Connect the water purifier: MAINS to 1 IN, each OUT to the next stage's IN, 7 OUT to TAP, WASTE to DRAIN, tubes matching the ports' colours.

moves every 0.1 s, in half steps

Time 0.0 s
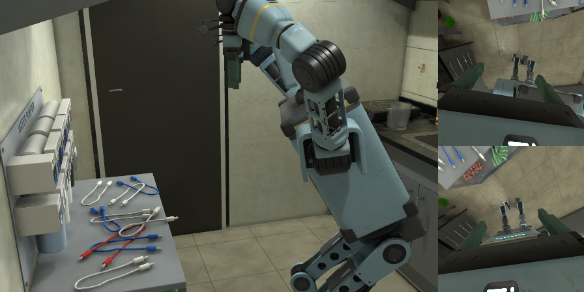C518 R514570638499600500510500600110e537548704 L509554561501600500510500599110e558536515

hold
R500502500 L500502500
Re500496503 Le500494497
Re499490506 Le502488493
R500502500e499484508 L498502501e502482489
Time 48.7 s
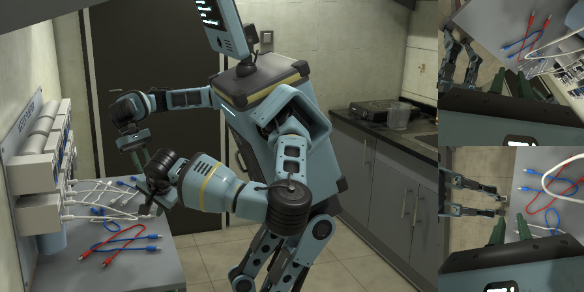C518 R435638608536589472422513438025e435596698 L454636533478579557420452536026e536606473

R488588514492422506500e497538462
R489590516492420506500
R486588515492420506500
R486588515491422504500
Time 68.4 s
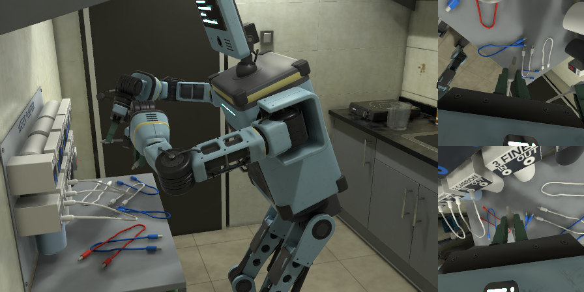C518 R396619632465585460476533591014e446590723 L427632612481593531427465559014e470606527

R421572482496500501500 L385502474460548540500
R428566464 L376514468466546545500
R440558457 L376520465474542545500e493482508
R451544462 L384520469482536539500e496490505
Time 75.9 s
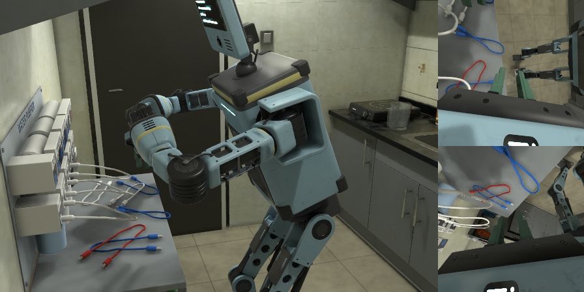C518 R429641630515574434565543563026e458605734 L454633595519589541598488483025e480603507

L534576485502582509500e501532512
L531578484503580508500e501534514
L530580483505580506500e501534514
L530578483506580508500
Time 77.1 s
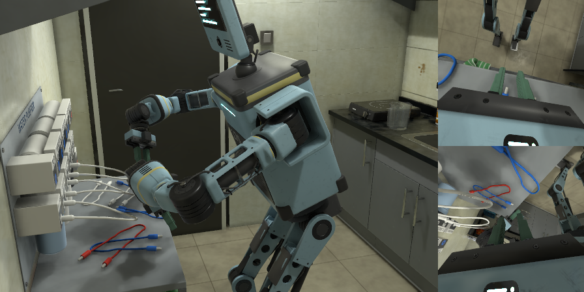C518 R429641630515574434565543563026e458605734 L458677583543590511525500403025e482620515

L427504482e477482522
L432502483
L445502486
L462502489
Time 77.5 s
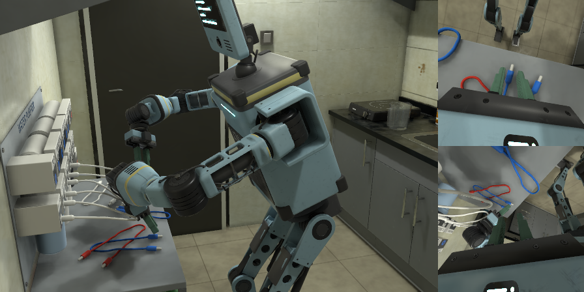C518 R429641630515574434565543563026e458605734 L445678579543590511525500403025e477617520

L475500494
hold
L497500500
hold
hold
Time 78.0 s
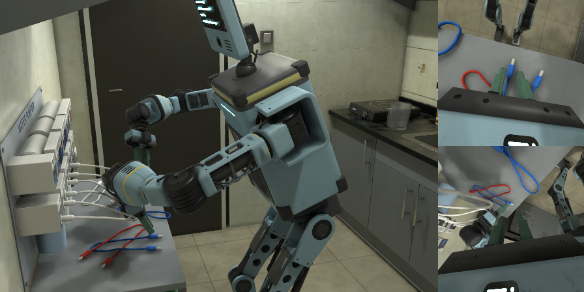C518 R429641630515574434565543563026e458605734 L443678579542590511525500403025e476617521

L503510500500504503500
L507520502498508507500
L510528503497510510500
L506530501499508508500
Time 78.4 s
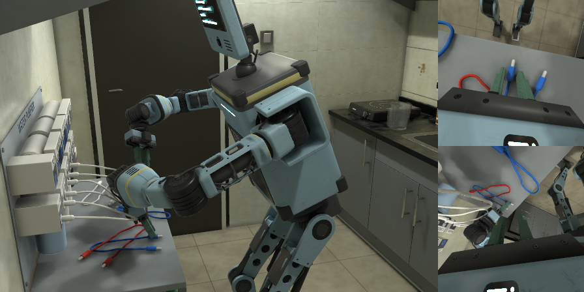C518 R429641630515574434565543563026e458605734 L444682579538592508520500402025e477618521

L503524500
L501516502498502501500
L500508500
L500502500500500500500
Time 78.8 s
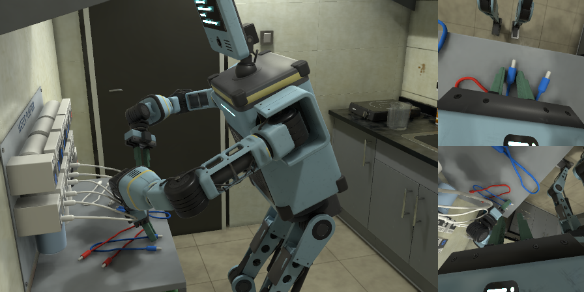C518 R429641630515574434565543563026e458605734 L444685579537593507518500402025e477620522

L500502500
hold
R500500500500500500540 L500502500500500500475
R500500500500500500540
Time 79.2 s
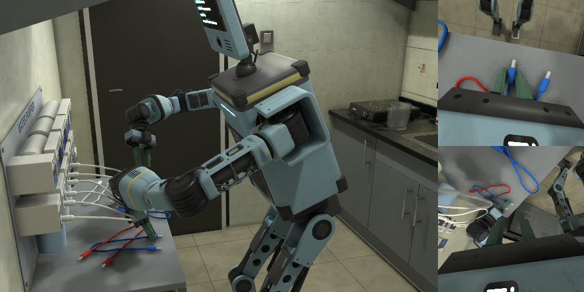C518 R429641630515574434565543563039e458605734 L444685579537593507518500402015e478620522

R500500500500500500540
R499500498500500500540
R499500498500500500539
hold
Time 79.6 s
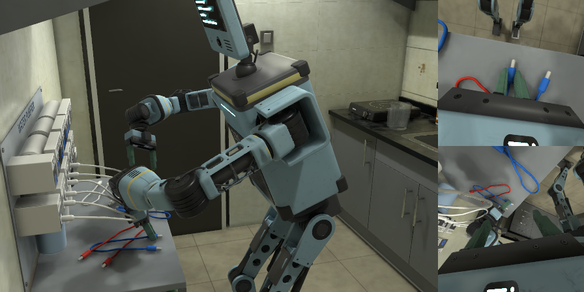C518 R429641630515574434565543563097e458606733 L444685579537593507518500402014e478620522

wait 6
L500500500
L503496500
L506492501
L510488503
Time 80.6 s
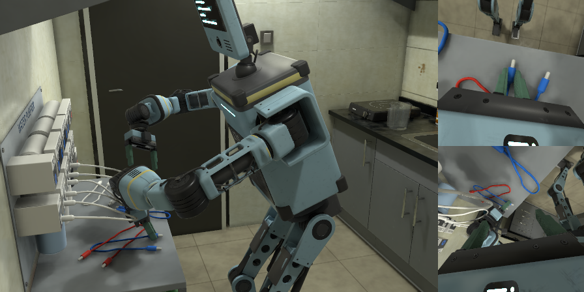C518 R429641630515574434565543563100e458606733 L445684579537593507518500402014e478620521

L515486504
L525486506
L530486507
L537484510e507494482
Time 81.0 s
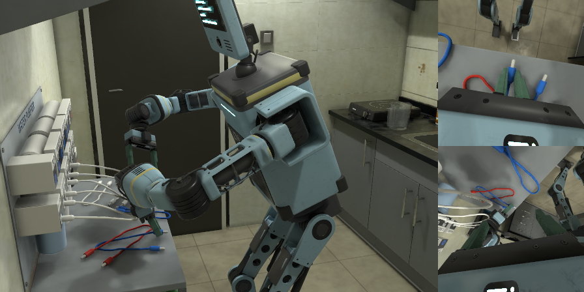C518 R429641630515574434565543563100e458605733 L450681580537593507518500402014e479619518

L543480510
L544474512
L545470514499498498500
L541464512499490498500
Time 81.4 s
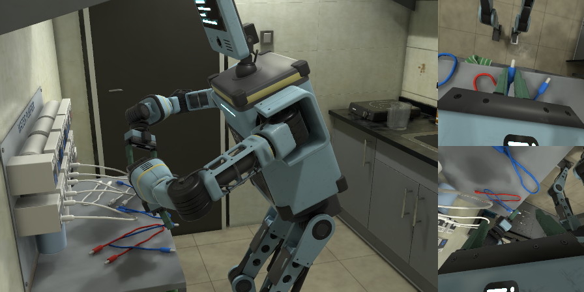C518 R429641630515574434565543563100e458605733 L459676583537593507519500402014e480618515

L536458511500484500500
L528448511502476499500
L522440509500468497500
L512434506498460497500
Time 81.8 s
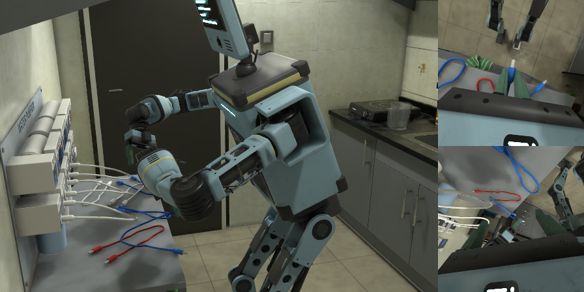C518 R429641630515574434565543563100e458605733 L466665585536592514536500407014e482616510

L504428505498454497500
L495424504500444497500e507466472
L486418501500436497500
L479418496499430496500
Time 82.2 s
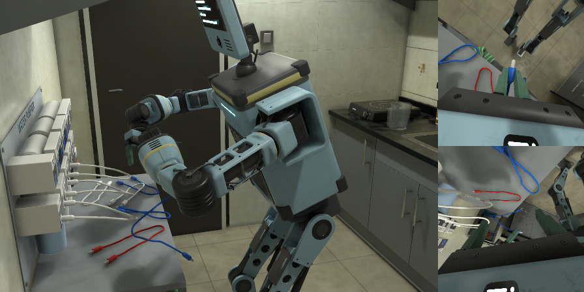C518 R429641630515574434565543563100e458605733 L465648586529592526570498429014e484609504

L475418494499424496500
L473420490502422496500
L468420487502422496500
L465422484502422496500
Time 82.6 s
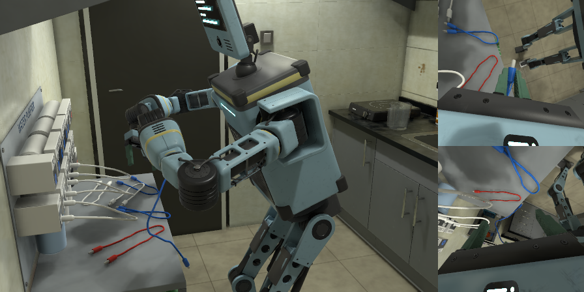C518 R429641630515574434565543563100e458605733 L459630584512591539598495479014e487602497

L461424482502422496500e512450476
L459426478502422496500
L459424476502422496500
L458426474503422498500
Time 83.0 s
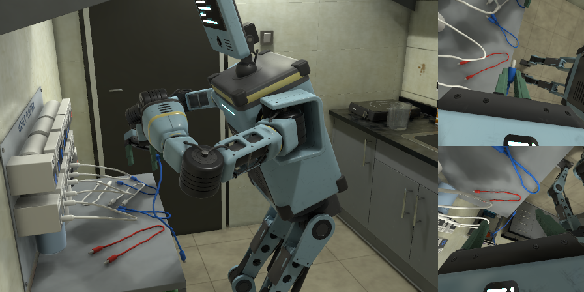C518 R429641630515574434565543563100e458605733 L450614579491591541593493537014e489591493

L457426472503422498500
L457428470503422498500
R502500499 L456432468504420499500
R508496494 L456444465504422499500e500450503
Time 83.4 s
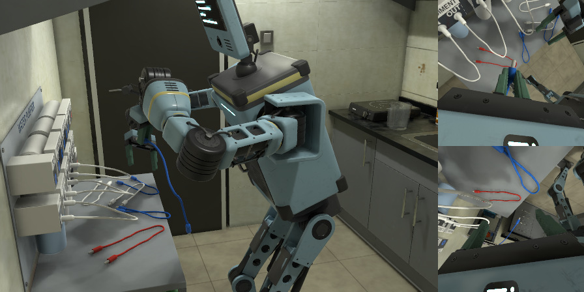C518 R429641630515574434565543563100e458605733 L440598573470590531556490582014e489580493

R518490484 L458456461504426499500e501454504
R530484470499502498500 L463470460504432499500
R540482457499504496500 L467486462503438500500
R549494448498510487500 L469506466503448500500
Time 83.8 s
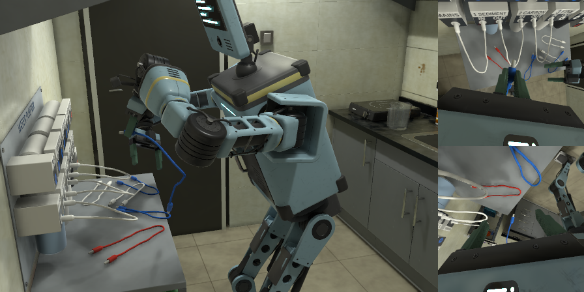C518 R435638624515573434567542562100e456606731 L432592564458590515508488599014e489573494

R549504446494518479500 L473520470501456502500
R544522449490528470500 L480536473501464502500
R537538452486536461500 L483548478501472502500
R526556458481542454500e520544500 L488556484500482500500
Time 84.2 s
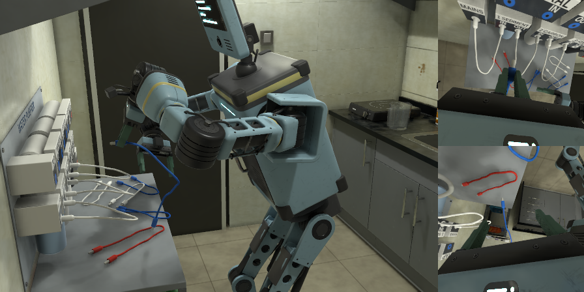C518 R445643612517565425585529544100e456612728 L427599558454589503480486597014e489576494

R515566464477544452500e528548504 L494556489500488500500
R503566470477540460500 L496552495
R494556475480532470500 L499548498e507520492
R486544478486522481500 L500540500
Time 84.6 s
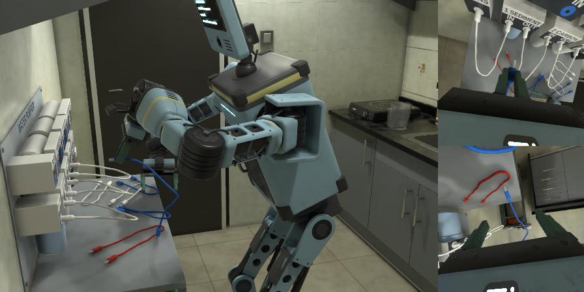C518 R446656605510547412599505514100e461623728 L426610557454589501475486596014e490581492

R484534482490514487500 L500532500
R484520489 L500522500
R485508496 L500514500
R492502499
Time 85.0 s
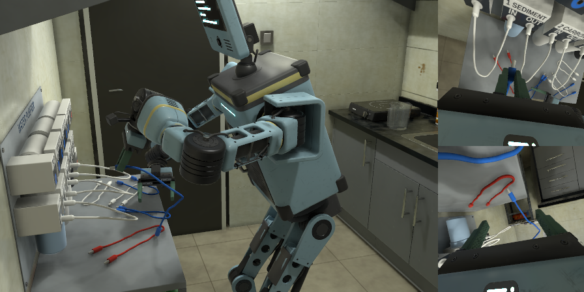C518 R443661603508542410600500508100e462627725 L426615557454589501475486596014e490584492

hold
hold
R505506486506496505460
R509516468515490514460
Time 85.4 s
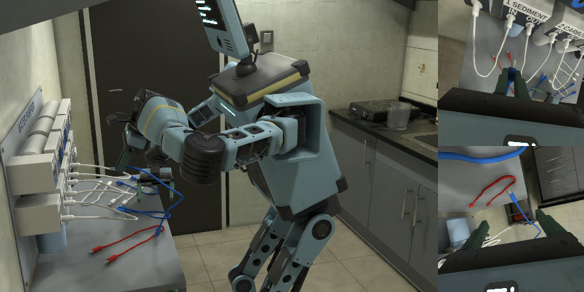C518 R443661602508544411600501509094e461627724 L426616557454589501475486596014e490584492

R515530444528482527460
R518540427536478535460
R516546421535480536473
R512548426528484531500
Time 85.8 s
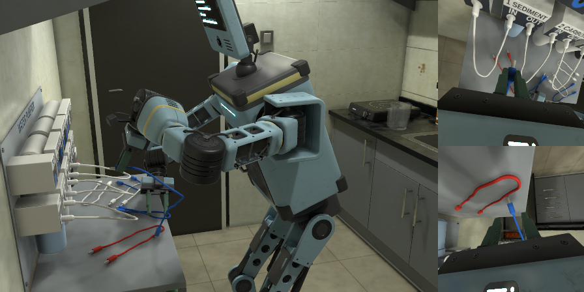C518 R446669587507565424595520526038e452631705 L426616557454589501475486596014e490584492

R510544440517488520500e480518420
R506536458507494510500e490512447
R502526476
R499512488
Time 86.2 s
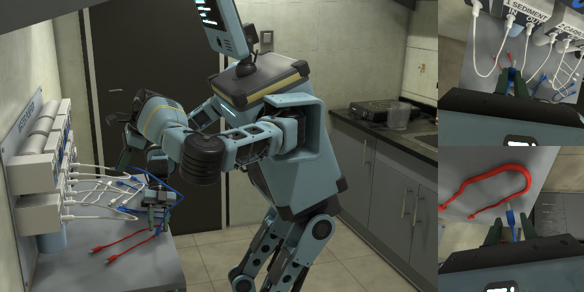C518 R447677577504571430591526533038e449634693 L426616557454589501475486596014e490584492

hold
R502502499
hold
R500500500
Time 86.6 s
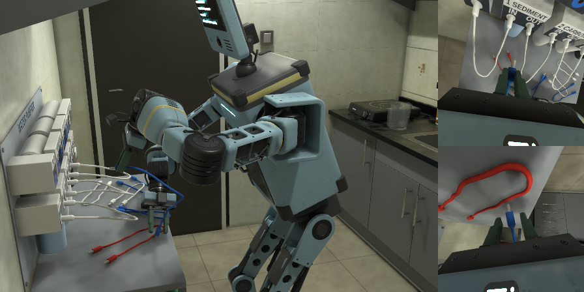C518 R447678576505571430591526533038e449634692 L426616557454589501475486596014e490584492

R498500501500500500462
hold
hold
hold
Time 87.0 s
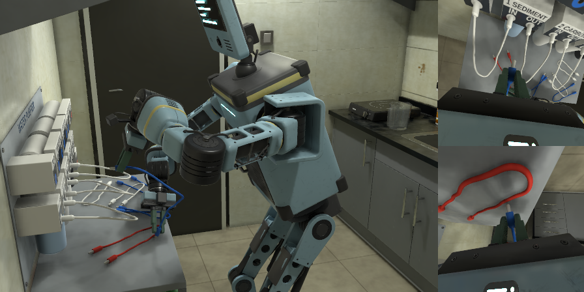C518 R447678576505571430591526533015e449634692 L426616557454589501475486596014e490584492

hold
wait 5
R500498500
R500494500
R500486500 L499498496502500499500
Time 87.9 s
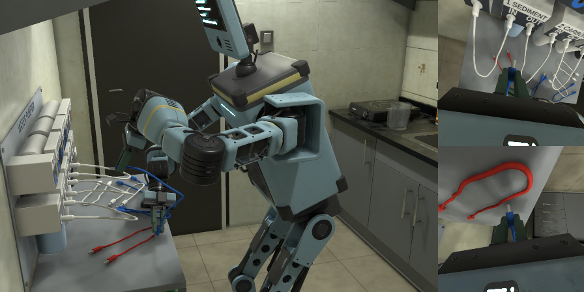C518 R447677576505571430591526533014e449634692 L426616557454589501475486596014e490584492

R502468499504496502500 L497492482504500499500
R502448496512488506500 L492484463507500502500
R504428489520478513500 L486472438514500505500
R505412486527468520500e444418439 L480464417518500507500
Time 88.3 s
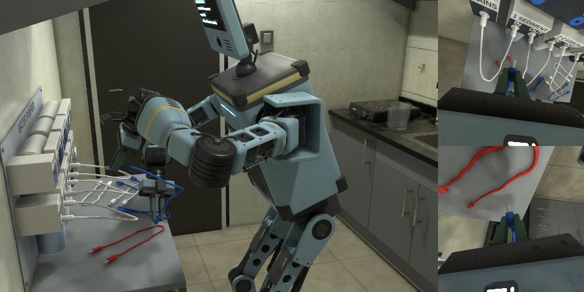C518 R448664575507579438584528546014e444628688 L424611547453588508476478595014e496584487

R500402483533458528500e443396420 L474460405519500506500
R492394479536452535500e449384406 L464464402516500505500
R481394474536448541500e464384402 L452480416514500505500
R468396471529448546500e480386410 L442498436510498503500
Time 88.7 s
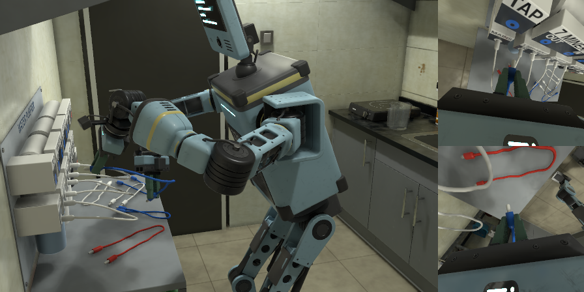C518 R445642570500593463553532579014e433604669 L415605528450585518477467591014e505585481

R456396465522448549500 L440510457
R448398461516448551500 L445518476
R446398458508450554500 L462516489498500501500
R445396456502452553500e510420470 L479506496
